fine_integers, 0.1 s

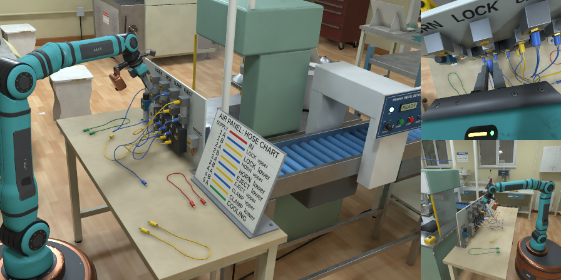R 733 83 284, 43 -13 -89, -30 -95 0, 12. Camera -533 -1411 984, 68 59 -44, 68 -73 5
73266,8318,28426,29573,-4562,6984,1210

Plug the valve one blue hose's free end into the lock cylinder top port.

74411,8078,28382,29616,-4576,6880,0
